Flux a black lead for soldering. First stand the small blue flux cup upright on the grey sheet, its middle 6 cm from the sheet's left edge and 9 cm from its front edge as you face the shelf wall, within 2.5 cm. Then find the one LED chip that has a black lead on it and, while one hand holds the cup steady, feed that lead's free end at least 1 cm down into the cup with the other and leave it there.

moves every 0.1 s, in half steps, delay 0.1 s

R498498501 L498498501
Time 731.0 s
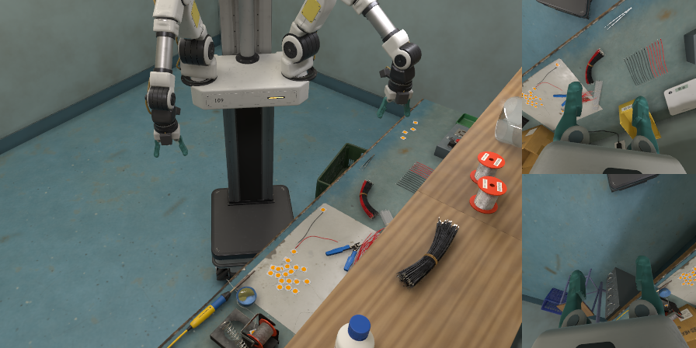C542 R429721520500600500600500508072e437614576 L602703546500600500600500509072e552613593

hold
hold
R500500503e501506504 Le498506504
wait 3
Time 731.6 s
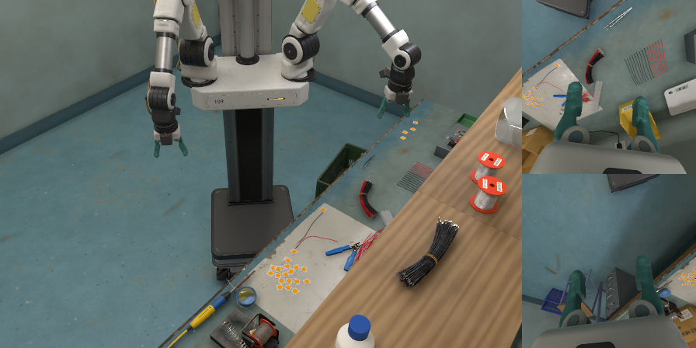C542 R429721520500600500600500508072e437615576 L602703546500600500600500509072e552614594

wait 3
L500500503
R500506503e500508500 L500506503e500508500
R498516501e500520500 L500516503e500518500
R498528501e500532500 L498528501e498532501
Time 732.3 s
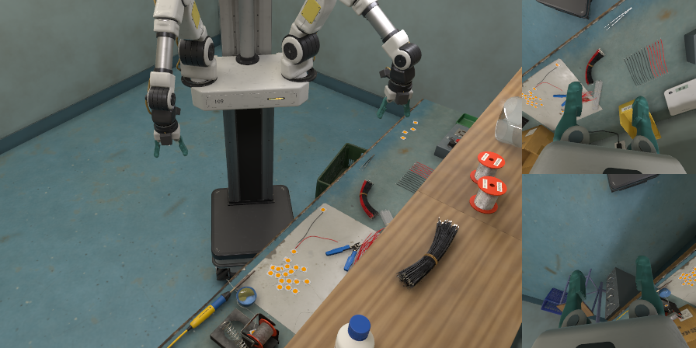C542 R429721520500600500600500508072e437615576 L602704546500600500600500509072e552614594

R498538501e500540500 L498538501e500540500
R500550503e499546496 L498548501e502546499
R500556503e500548493 L500554503e503546498
R500550503e499546496 L500550503e502546499
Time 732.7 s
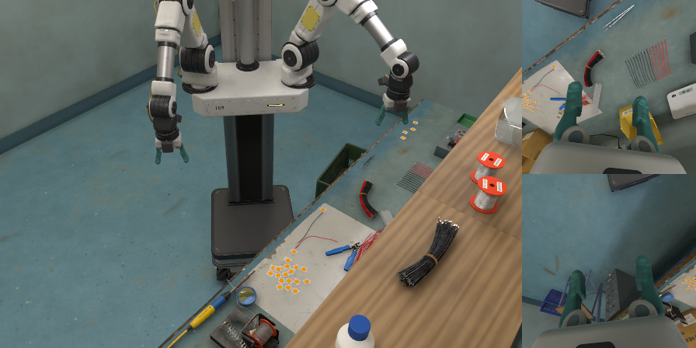C542 R429729520500600500600500508072e437623576 L602712546500600500600500509072e553622594

R498542501e500544500 L500544503e500544500
R498540501e500544500 L497542502e498544501
R498542501e500544500 L497542502e500544500
R498544501e499546498 L498544501e500544500
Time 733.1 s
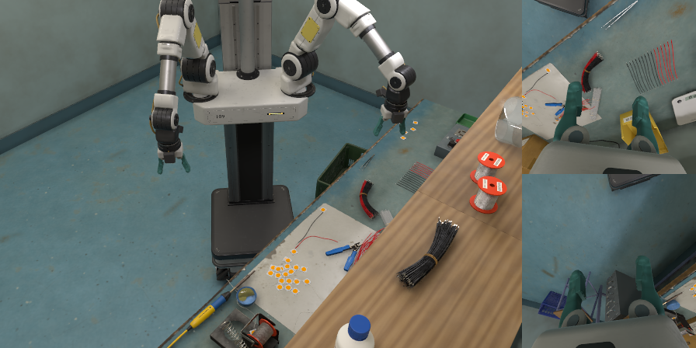C542 R429739520500600500600500508072e437632575 L602722546500600500600500509072e553631594

R498542501e500544500 L498542501e500544500
R500542503e500544500 L498540501e500544500
R500544503e500544500 L500542503e500544500
R500540503e501544502 L500540503e500544500
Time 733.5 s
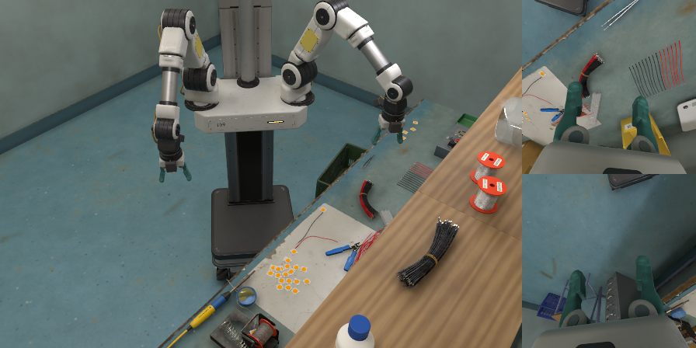C542 R429750520500600500600500508072e437644575 L602732546500600500600500509072e553642594

R500540500e501544502 L498540501e500544500
R498544501e500546500 L498542501e500544500
R498542501e500544500 L498542501e500544500
R498540501e500544500 L500542503e500544500
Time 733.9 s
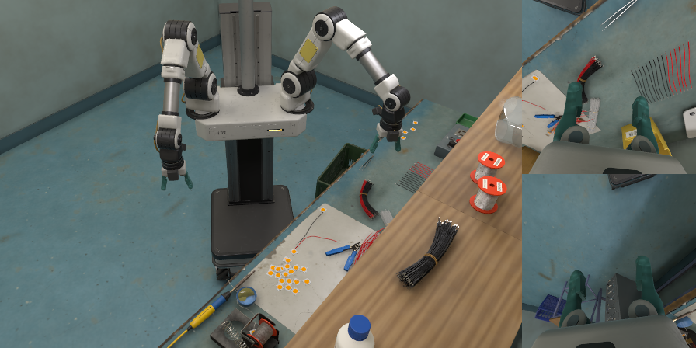C542 R429757520500600500600500509072e437650575 L602740546500600500600500509072e553649594

R498542501e500544500 L500544503e500544500
R500544503e499546498 L500542503e500544500
R500540503e501542502 L498538501e498542501
R500532503e502540506 L498530501e497542502
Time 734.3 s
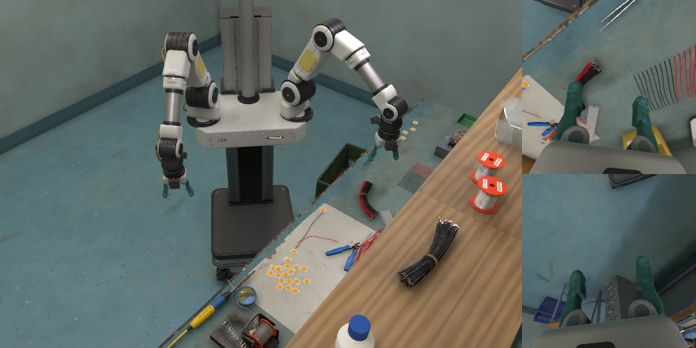C542 R429766520500600500600500508072e437659575 L602749546500600500600500509072e553658594

R498520501e500530507 L498520501e497532502
R498508501
hold
hold
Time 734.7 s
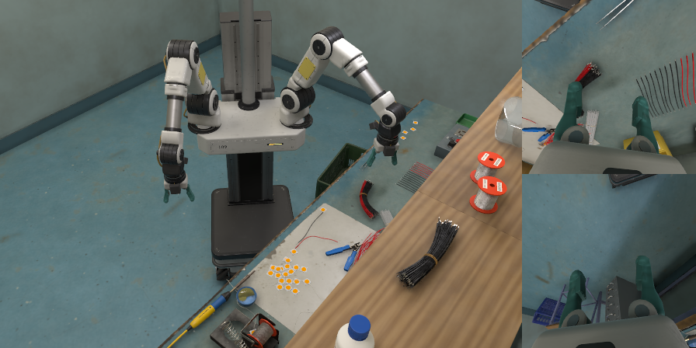C542 R429771520500600500600500508072e437665577 L602753546500600500600500509072e552664594

hold
hold
R505500491496510498500
R514500479493522498500
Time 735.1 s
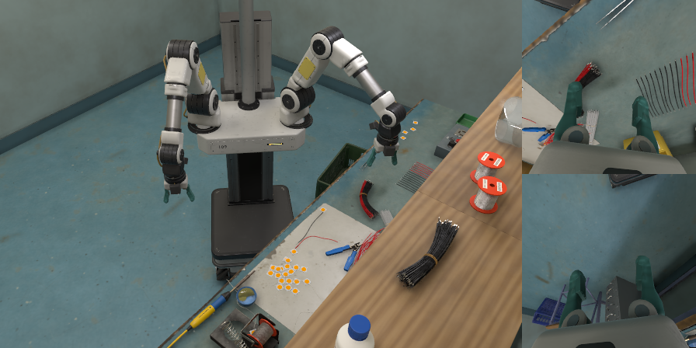C542 R429771520500600500600500508072e437665577 L602753546500600500600500509072e552664594

R525502463491534495500
R533502452487546493500
R542500437484560489500
R548496428482568486500
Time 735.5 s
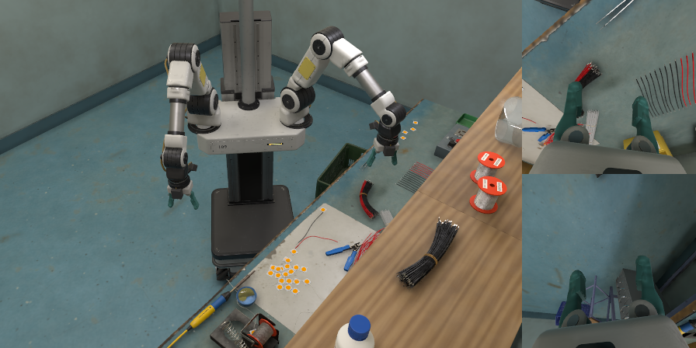C542 R435771511503600492598496481072e438667574 L602753546500600500600500509072e552664594

R550494424481572482500
R550492424480572480500
R551490423482572476500
R551488423482572473500
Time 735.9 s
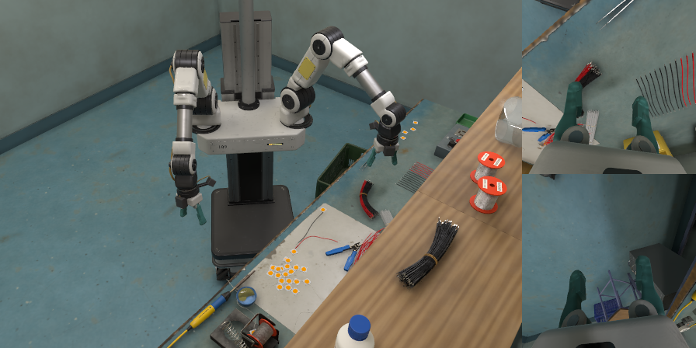C542 R445770496507597478576480438072e442669568 L602753546500600500600500509072e552664594

R551486423484570469500
R550484424484570469500
R548482425486568465500
R548482425486568463500
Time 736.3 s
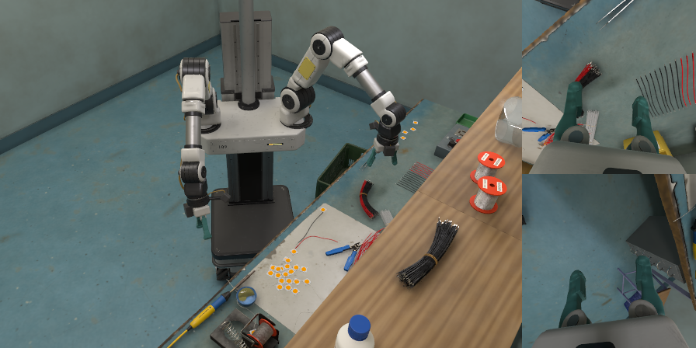C542 R455768480512592463532461414072e447673563 L602753546500600500600500509072e552664594

R548482425488566461500
R549482427487564460500
R549484427487562457500
R549486429489562453500
